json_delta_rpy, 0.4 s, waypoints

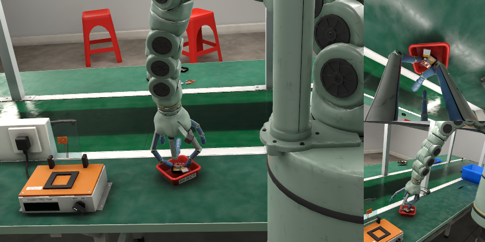R 438 347 31, 26 -2 -96, 36 93 8, 86, tips 0 -23 191, -34 11 139, 15 20 192, -59 81 192, -95 -31 192. Camera -638 201 707, 89 11 -45, 8 -99 -8

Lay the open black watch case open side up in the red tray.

{"arm": {"position": {"x": 1.0, "y": 0.2, "z": -10.7}, "rotation": {"roll": 0.5, "pitch": 0.0, "yaw": 0.0}, "grip": 0.39, "thumb": {"thumb_x": 0.0, "thumb_y": 9.0, "thumb_z": -3.1}, "index": {"index_x": -0.2, "index_y": -0.3, "index_z": -0.2}, "middle": {"middle_x": -9.1, "middle_y": -11.9, "middle_z": -4.7}, "ring": {"ring_x": 0.1, "ring_y": -0.1, "ring_z": 0.1}, "little": {"little_x": 0.1, "little_y": 0.0, "little_z": 0.0}}}
